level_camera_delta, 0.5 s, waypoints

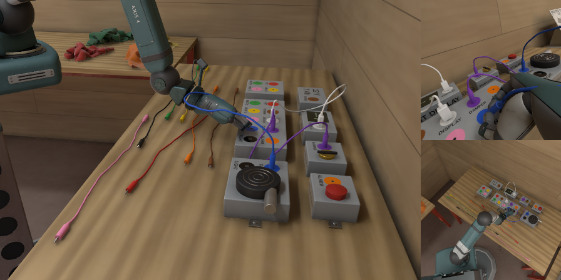R 95 421 902, 72 59 36, 45 0 -89, 0, tips 18 35 106, 19 56 108, 6 44 66. Base. Camera 481, 0 46 89, 100 0 0

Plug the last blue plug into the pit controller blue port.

R494482497500500500500t501508496i502491495m500501497 B500500500
